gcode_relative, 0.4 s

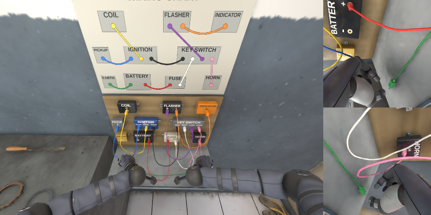R 475 -248 48, -1 -64 -77, 100 -2 0, 10, tips 15 29 124, 15 64 126, 6 43 74, -10 40 66, -22 39 60. L 485 204 48, 2 64 -77, -100 4 0, 9, tips 15 -29 124, 15 -64 125, 6 -43 74, -10 -40 66, -21 -39 60. Base. Head 0 39. Camera 136 -1 742, 78 -1 -62, -1 -100 0

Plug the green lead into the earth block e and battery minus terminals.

T1 G91 G1 X-0.4 Y-1.3 Z-3.6 A0.0 B0.0 C-0.5 S9.5
T2 G91 G1 X-1.0 Y-0.9 Z-4.2 A0.0 B0.0 C1.0 S9.0
